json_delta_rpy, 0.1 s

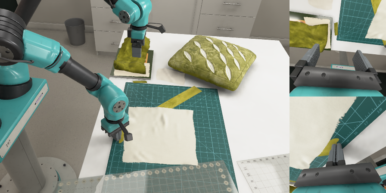R 609 -120 15, 0 0 -100, -62 -78 0, 1. L 639 241 201, 0 0 -100, 0 -100 0, 94. Camera 788 -750 798, -8 74 -66, 99 14 3

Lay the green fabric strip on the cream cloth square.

{"right": {"position": {"x": -2.1, "y": -2.5, "z": 3.6}, "grip": 0.00}, "left": {"position": {"x": 0.0, "y": 0.1, "z": 0.0}}}
